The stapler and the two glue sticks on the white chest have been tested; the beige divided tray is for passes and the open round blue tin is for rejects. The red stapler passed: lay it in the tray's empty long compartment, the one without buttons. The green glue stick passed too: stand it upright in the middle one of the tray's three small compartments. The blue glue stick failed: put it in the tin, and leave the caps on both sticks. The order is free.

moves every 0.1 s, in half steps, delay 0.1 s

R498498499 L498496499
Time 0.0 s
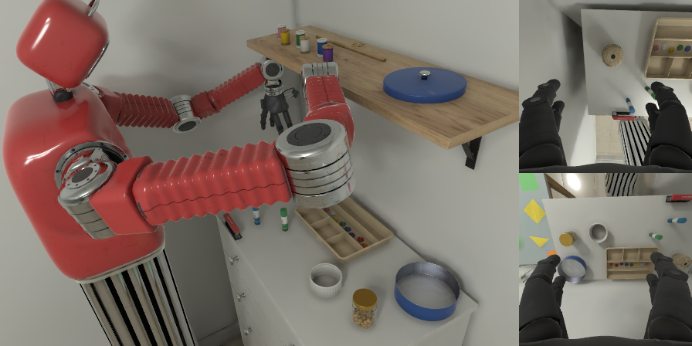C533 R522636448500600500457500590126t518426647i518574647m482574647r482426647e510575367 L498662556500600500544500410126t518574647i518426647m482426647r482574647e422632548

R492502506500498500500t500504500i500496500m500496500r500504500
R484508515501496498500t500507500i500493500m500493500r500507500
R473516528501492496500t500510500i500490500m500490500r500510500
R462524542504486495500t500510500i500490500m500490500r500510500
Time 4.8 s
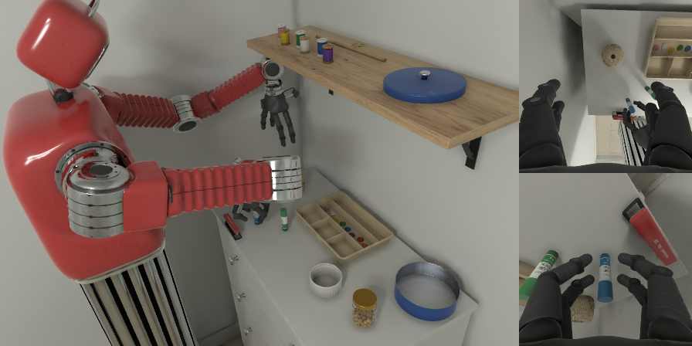C533 R473712509511594532406500533036t518474647i518526647m482526647r482474647e496619423 L498662556500600500544500410126t518574647i518426647m482426647r482574647e422632548

Rm500483495r500517495
Rm500483495r500517495
Rm500483494r500517494
Rm500484493r500516493
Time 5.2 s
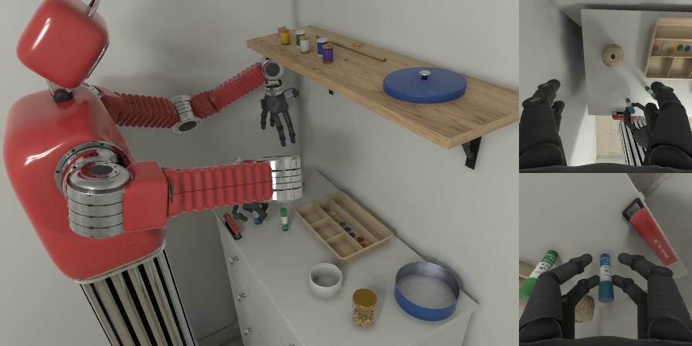C533 R473712509511594532406500533036t518474647i518526647m482515644r482485645e496619423 L498662556500600500544500410126t518574647i518426647m482426647r482574647e422632548

hold
hold
hold
hold
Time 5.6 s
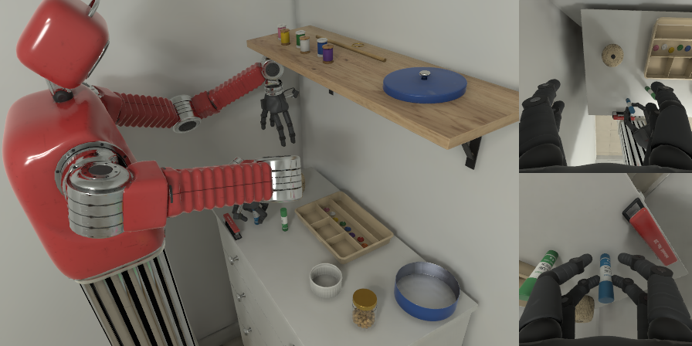C533 R473712509511594532406500533036t518474647i518526647m482514644r482486644e496619423 L498662556500600500544500410126t518574647i518426647m482426647r482574647e422632548

R499480497
R501460496501502498500
R507442492
R515428486500502500500e523454483
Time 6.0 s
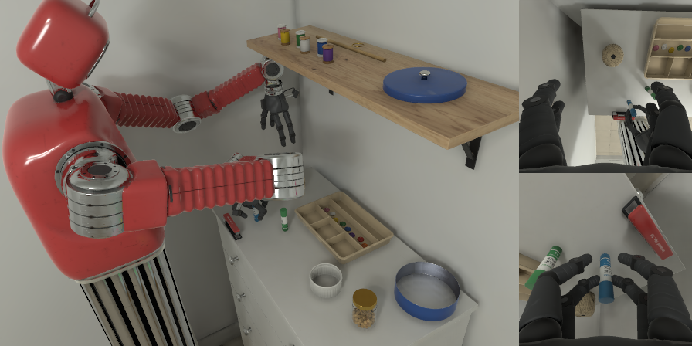C533 R473708508512594532406500533036t518474647i518526647m482514644r482486644e497616422 L498662556500600500544500410126t518574647i518426647m482426647r482574647e422632548

R534420472500504500500e534440463
R551420459500506500500e537442450
R566434445500506500500e539448431
R575452438499506502500e535462421
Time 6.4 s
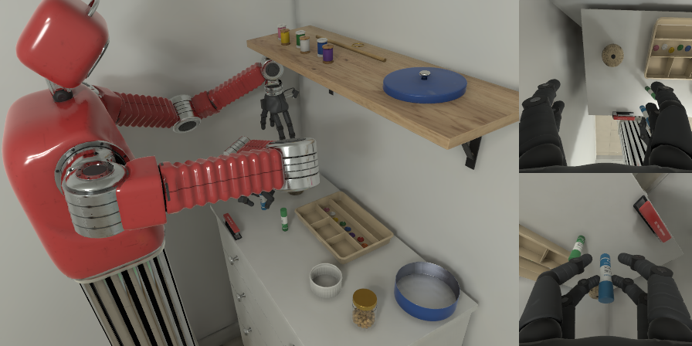C533 R482690501513594532407500537036t518474647i518526647m482514644r482486644e504605415 L498662556500600500544500410126t518574647i518426647m482426647r482574647e422632548

R581468433e529468419
R586478433500504500500
R584490430500506500500
R587492429500506500500
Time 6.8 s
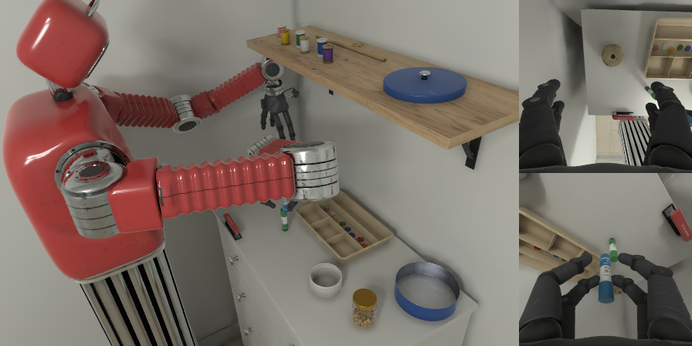C533 R498685489514594532408500539036t518474647i518526647m482514644r482486644e511598397 L498662556500600500544500410126t518574647i518426647m482426647r482574647e422632548

R584496432498506499500e508484431
R586498433498506499500e504488436
R588498432500506500500e501494432
R587498429500506500500e498494434
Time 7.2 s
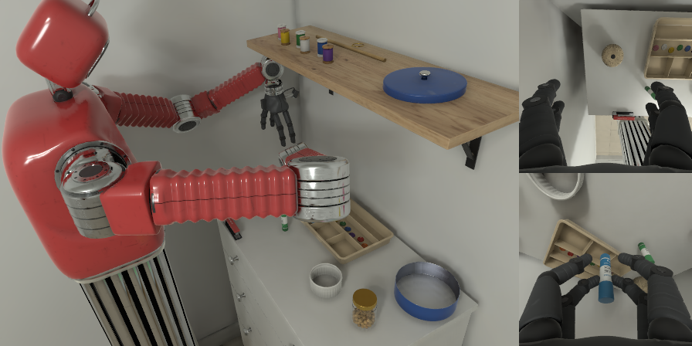C533 R519684472515594531410500544036t518474647i518526647m482514644r482486644e512595380 L498662556500600500544500410126t518574647i518426647m482426647r482574647e422632548

R588496427499506497500e497494444
R584496430501506498500e494498445
R584496432500506500500e493500453
R584498432500506500500e493502459
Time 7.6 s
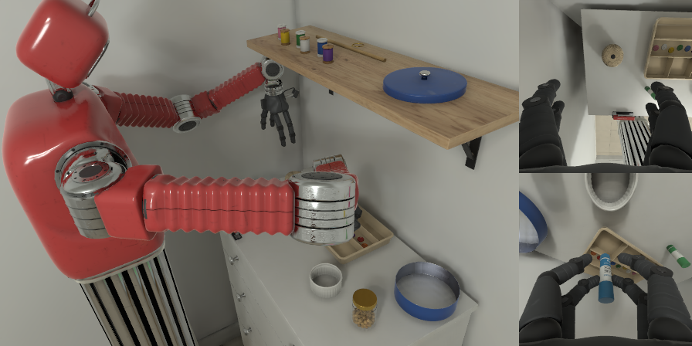C533 R536684458517594530412500548036t518474647i518526647m482514644r482486644e512594367 L499662556500600500544500410126t518574647i518426647m482426647r482574647e422632548

R586498431500506500500e493504466
R587498429498506499500
R587498429499506497500
R584506430501506498500
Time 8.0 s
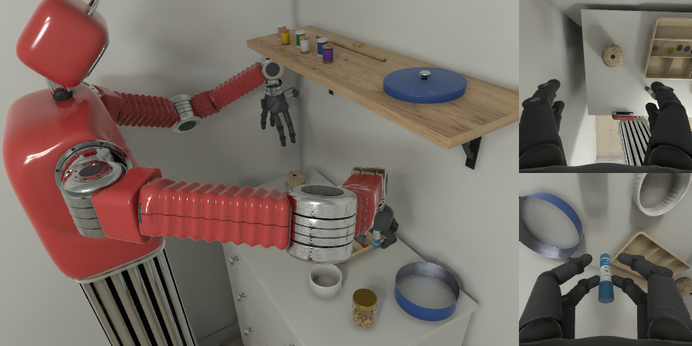C533 R558684441518594529414500552036t518474647i518526647m482514644r482486644e510595359 L499662556500600500544500410126t518574647i518426647m482426647r482574647e422632548

R584512430500506500500
R581518435500506500500
R568524446
R551528459501504498500
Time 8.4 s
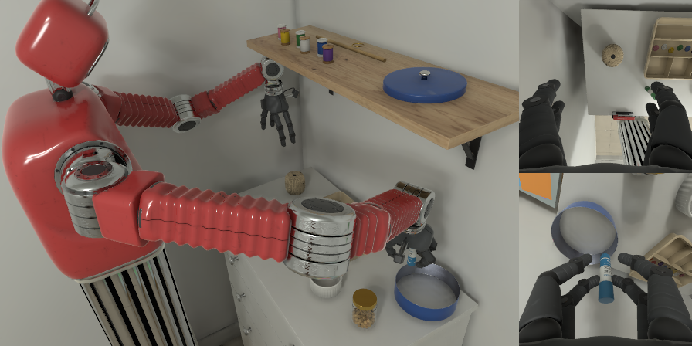C533 R576688426519594529417500555036t518474647i518526647m482514644r482486644e509600357 L498662556500600500544500410126t518574647i518426647m482426647r482574647e422632548

R534530472
R519528483499502497500
R506520494
R501510498
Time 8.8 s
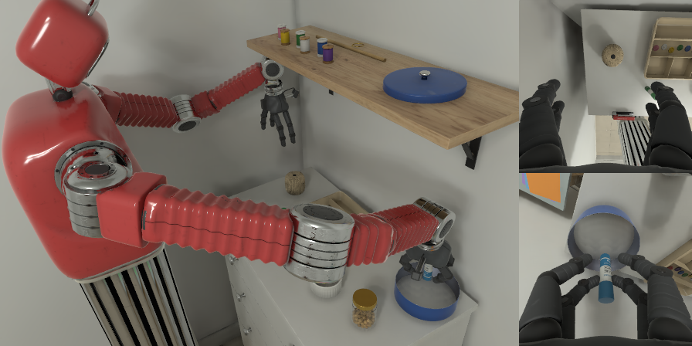C533 R583695421520594528417500556036t518474647i518526647m482514644r482486644e509606361 L498662556500600500544500410126t518574647i518426647m482426647r482574647e422632548

R499502497
hold
hold
hold
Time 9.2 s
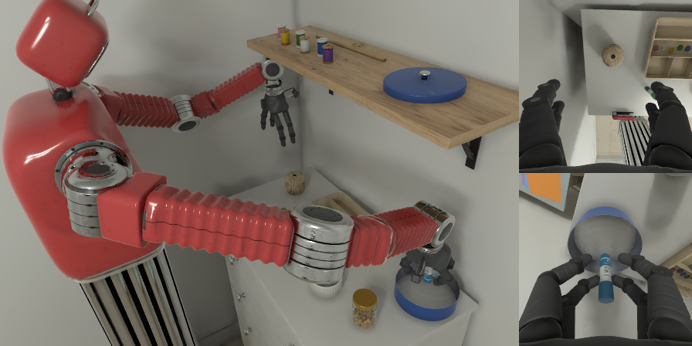C533 R583696421520594528418501557036t518474647i518526647m482514644r482486644e509607362 L498662556500600500544500410126t518574647i518426647m482426647r482574647e422632548

R500510500
R500526500
R499542502501500503500
R500550500
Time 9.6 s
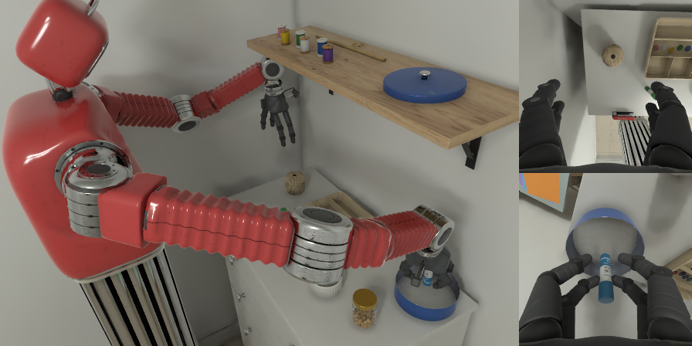C533 R583700421520594528418500557036t518474647i518526647m482514644r482486644e509609363 L498662556500600500544500410126t518574647i518426647m482426647r482574647e422632548

R498546499
R496532499
R496520499
R499510497
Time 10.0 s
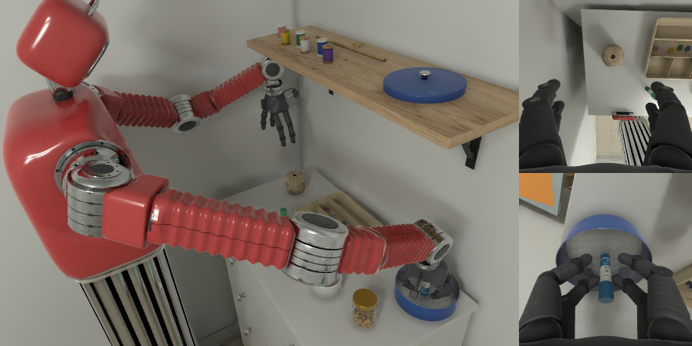C533 R583710421519594529418499557036t518474647i518526647m482514644r482486644e508616368 L499662556500600500544500410126t518574647i518426647m482426647r482574647e422632548

hold
hold
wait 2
Rm500509499r500491499
Rm500507498r500493498
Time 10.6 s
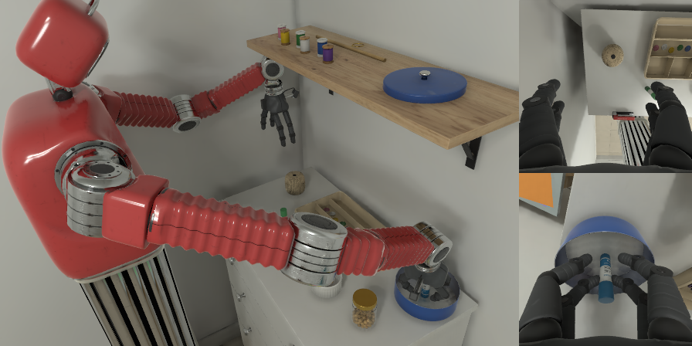C533 R583711421519594529418500557036t518474647i518526647m482514644r482486644e508618369 L498662556500600500544500410126t518574647i518426647m482426647r482574647e422632548

Rm500507498r500493498
Rm500511500r500489500
Rm500508503r500492503
Rm500504503r500496503
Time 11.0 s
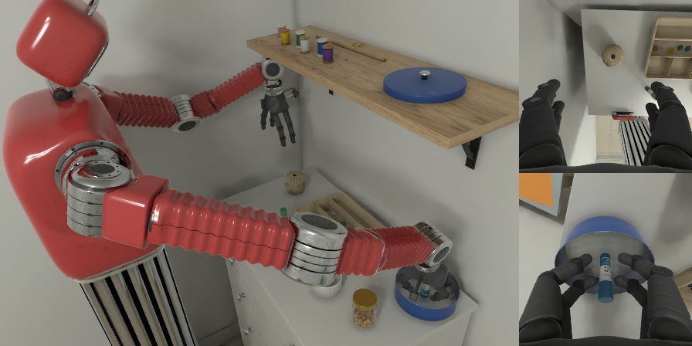C533 R583711421519594529418500557036t518474647i518526647m482522642r482478643e508618369 L498662556500600500544500410126t518574647i518426647m482426647r482574647e422632548

Rm500501503r500500503
Rm500499502
Rm500499501
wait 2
R498482499
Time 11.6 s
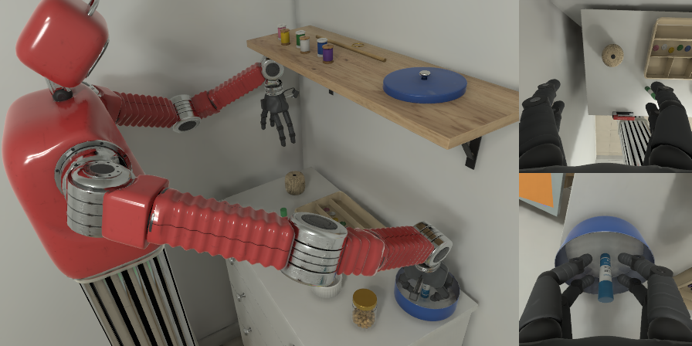C533 R583711421519594529418500557036t518474647i518526647m482527647r482474646e508618369 L498662556500600500544500410126t518574647i518426647m482426647r482574647e422632548

R498464499
R496442501500496500500
R490432505497492501500
R469436527495484502500
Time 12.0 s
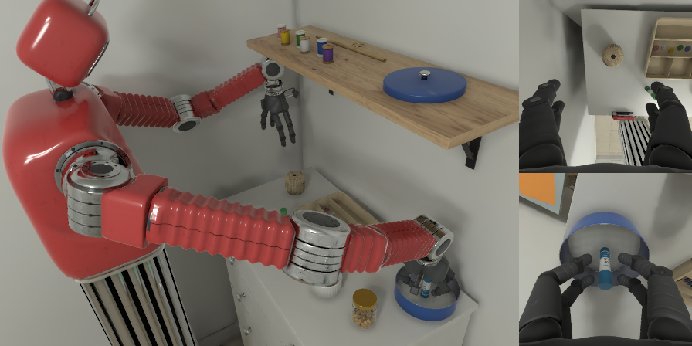C533 R583706421519594529418500557036t518474647i518526647m482526647r482474646e509613366 L499662556500600500544500410126t518574647i518426647m482426647r482574647e422632548

R446448549494474504500e510456497
R431472562492468504500e507470509
R424488569492466504500e506486519
R424496570492464504500
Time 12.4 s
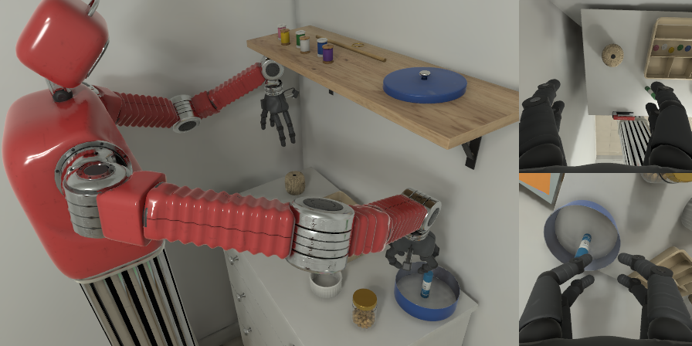C533 R573694431512595527409500541036t518474647i518526647m482526647r482474646e510604364 L498662556500600500544500410126t518574647i518426647m482426647r482574647e422632548

R424498570490464503500
R421496574490466503500
R421496572490466503500
R421496572491466501500
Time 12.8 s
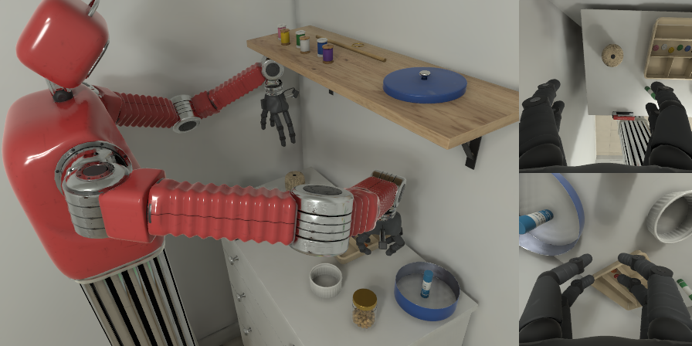C533 R556694446504597522401500515036t518474647i518526647m482526647r482474646e511603371 L498662556500600500544500410126t518574647i518426647m482426647r482574647e422632548

R422498570492466499500
R421496572492466499500
R421496572492466499500e497492567
R421496572490466499500
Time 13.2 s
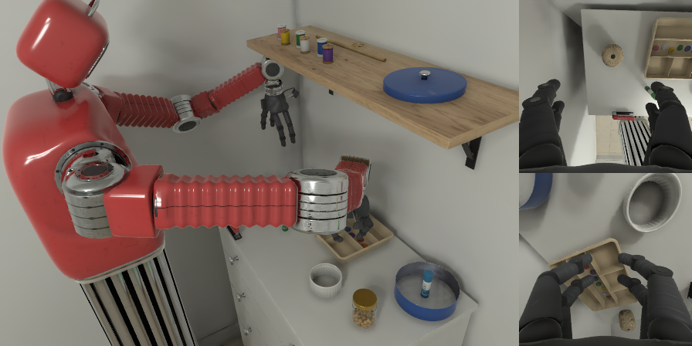C533 R540694462498599516401500489036t518474647i518526647m482526647r482474646e512602383 L498662556500600500544500410126t518574647i518426647m482426647r482574647e422632548

R421496572490466499500
R422496570492466497500
R421496572492464497500
R422498570491466495500
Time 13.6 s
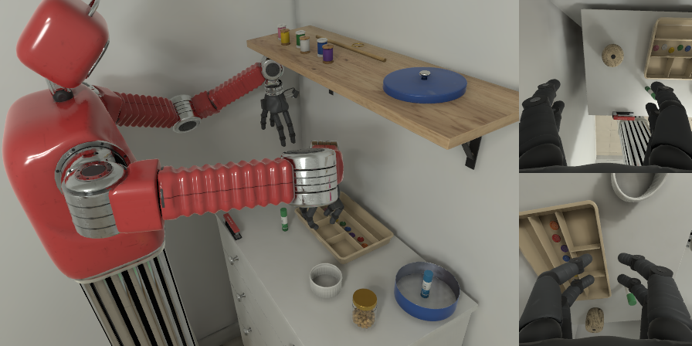C533 R525694476497600509406500467036t518474647i518526647m482526647r482474646e510601399 L498662556500600500544500410126t518574647i518426647m482426647r482574647e422632548

R422498570493468495500
R432498560495472496500
R445498548495476496500
R457500536497482497500
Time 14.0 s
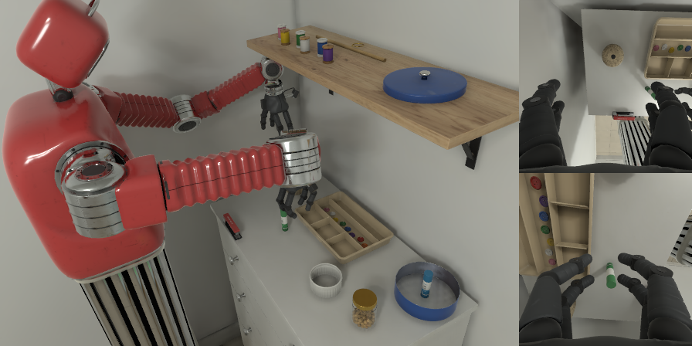C533 R507694493499600502418500442036t518474647i518526647m482526647r482474646e504602416 L498662556500600500544500410126t518574647i518426647m482426647r482574647e422632548

R470504525499490497500
R483506513498494499500
R492506504
R498502499
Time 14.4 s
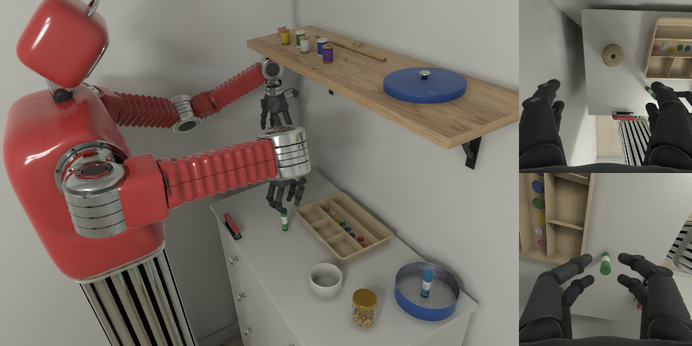C533 R500695499500600500424500435036t518474647i518526647m482526647r482474646e500604423 L498662556500600500544500410126t518574647i518426647m482426647r482574647e422632548

hold
hold
R498510499
R500524500
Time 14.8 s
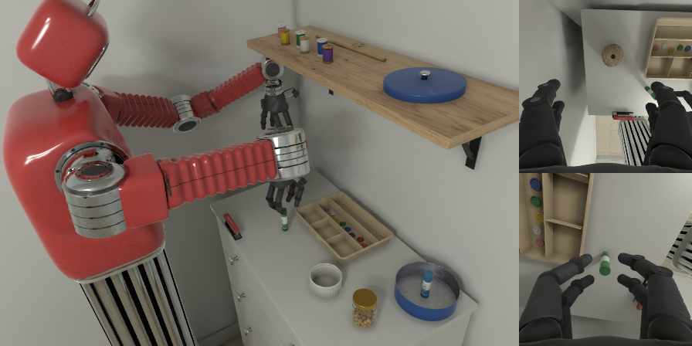C533 R500696499500600500424500435036t518474647i518526647m482526647r482474646e500604424 L498662556500600500544500410126t518574647i518426647m482426647r482574647e422632548

R498540499503500499500
R498548499
R499544497
R499532497
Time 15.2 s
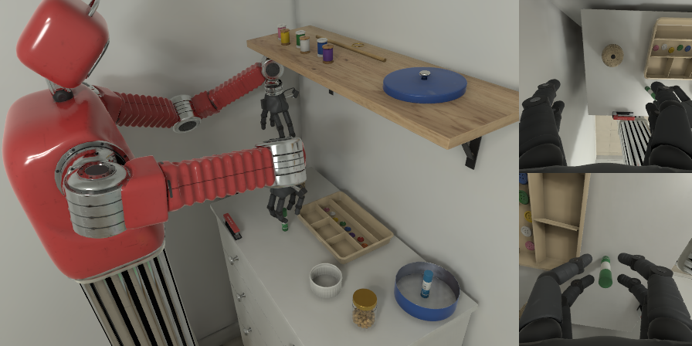C533 R500705499500600500424500435036t518474647i518526647m482526647r482474646e498609425 L499662556500600500544500410126t518574647i518426647m482426647r482574647e422632548

R498518499
R498508499
R498502499
hold
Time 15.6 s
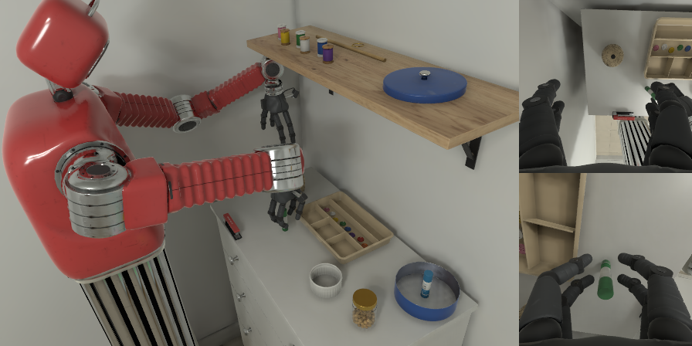C533 R501710499500600501424501435036t518474647i518526647m482526647r482474646e497613425 L498662556500600500544500410126t518574647i518426647m482426647r482574647e422632548

hold
Rm500492500r500510500
Rm500485496r500516495
Rm500483495r500517495
Rm500483494r500517494
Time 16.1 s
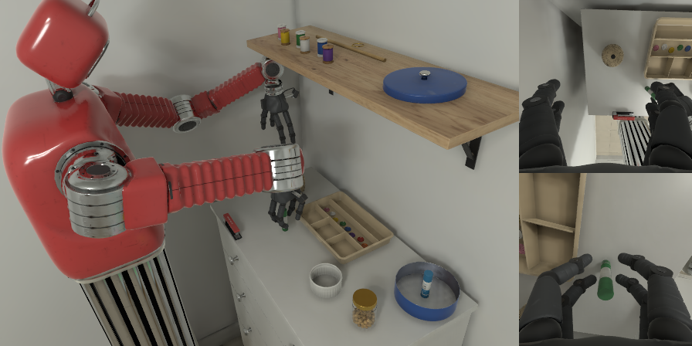C533 R501710499500600501424501435036t518474647i518526647m482520646r482481646e496613425 L498662556500600500544500410126t518574647i518426647m482426647r482574647e422632548

Rm500484493r500516493
Rm500484493
hold
hold
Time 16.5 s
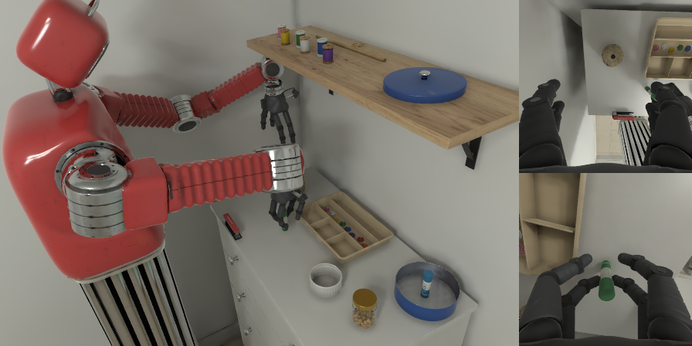C533 R501710499500600501424501435036t518474647i518526647m482515644r482487644e496613425 L498662556500600500544500410126t518574647i518426647m482426647r482574647e422632548

hold
R501482498
R503464497500496500500
R512448496500488500500
R526438492500480500500
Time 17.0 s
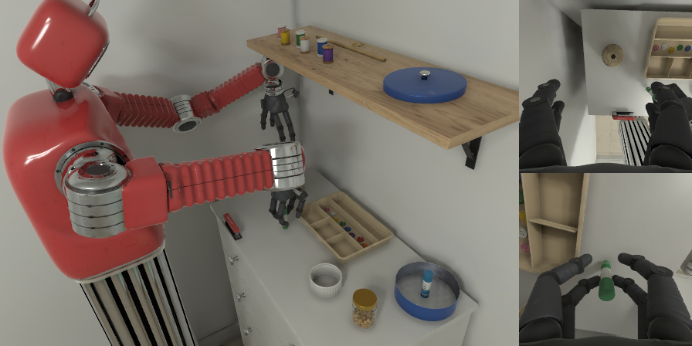C533 R501707499500600501425501434036t518474647i518526647m482515644r482487644e498611425 L498662556500600500544500410126t518574647i518426647m482426647r482574647e422632548

R552442485500470500500
R576456476497466501500
R592472475499464502500
R592490474500466500500
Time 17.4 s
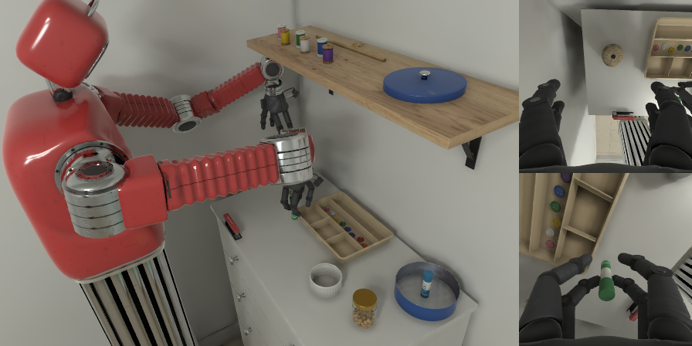C533 R512696496500600500440500420036t518474647i518526647m482515644r482487643e501605420 L498662556500600500544500410126t518574647i518426647m482426647r482574647e422632548

R583502477500470500500
R564506481498474499500
R548508485501480498500
R531510490501486498500
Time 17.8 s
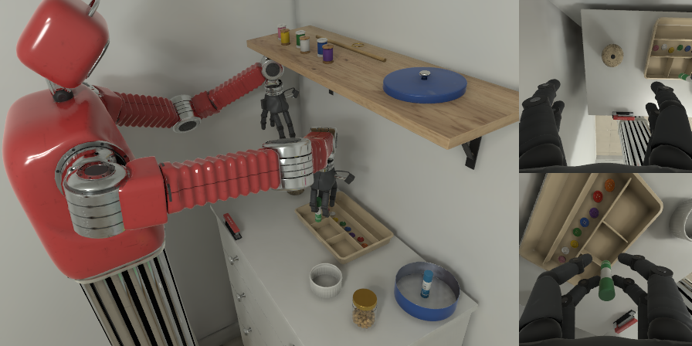C533 R530696490499600500460499408036t518474647i518526647m482515644r482487643e501607419 L499662556500600500544500410126t518574647i518426647m482426647r482574647e422632548

R519510494
R506506500501496498500
R500504500
hold
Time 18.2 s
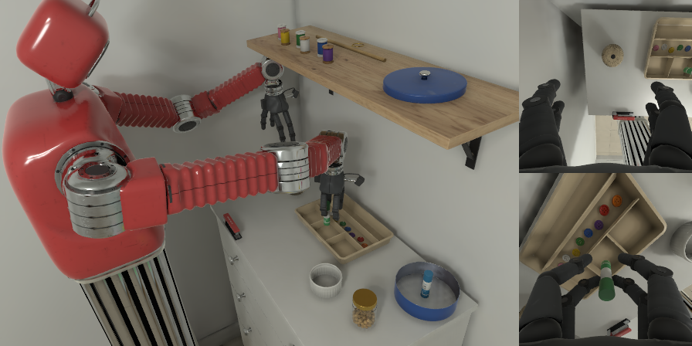C533 R535698489500600500467500406036t518474647i518526647m482515644r482487643e500610421 L498662556500600500544500410126t518574647i518426647m482426647r482574647e422632548

hold
R499496497
R498498499
R498514499
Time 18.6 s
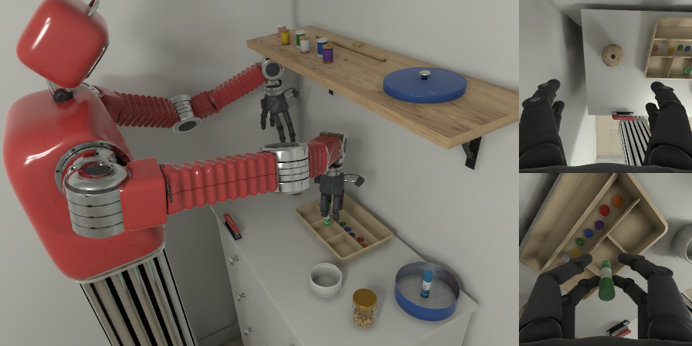C533 R535699489500600500467500406036t518474647i518526647m482515644r482487643e500610421 L498662556500600500544500410126t518574647i518426647m482426647r482574647e422632548

R496532499
R496540499
R498538499
R498526499
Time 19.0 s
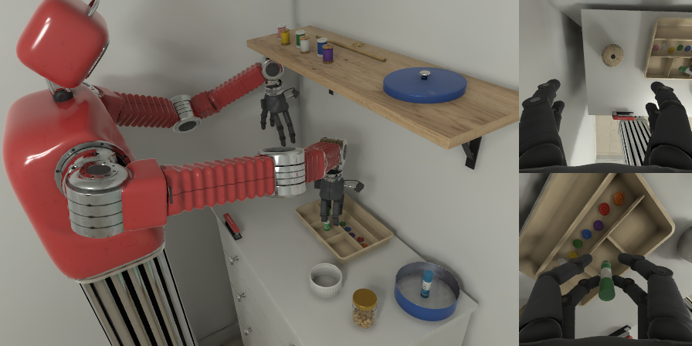C533 R535705489500600500467500406036t518474647i518526647m482515644r482487643e498614423 L498662556500600500544500410126t518574647i518426647m482426647r482574647e422632548

R496514499500500500500
R499504497
hold
hold
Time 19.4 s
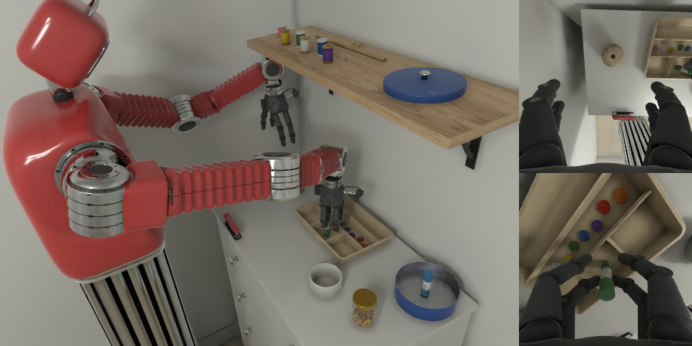C533 R535709489500600500467500406036t518474647i518526647m482515644r482487643e495618425 L498662556500600500544500410126t518574647i518426647m482426647r482574647e422632548

Rm500509499r500492499
Rm500507498r500493498
Rm500507498r500493498
Rm500511500r500489500
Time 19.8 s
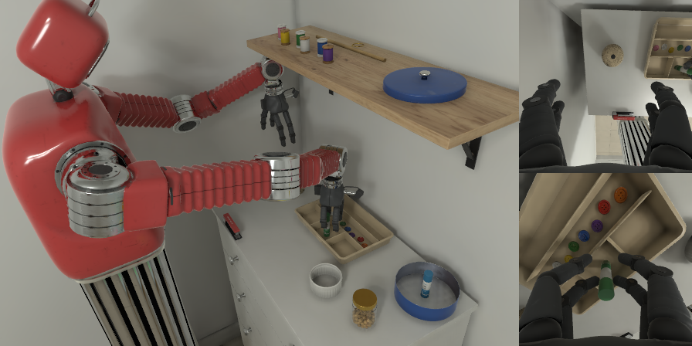C533 R535709489500600500467500406036t518474647i518526647m482520643r482482642e495618425 L498662556500600500544500410126t518574647i518426647m482426647r482574647e422632548

Rm500507503r500491503
Rm500503503r500495503
Rm500499503r500500503
Rm500498502r500501502
hold
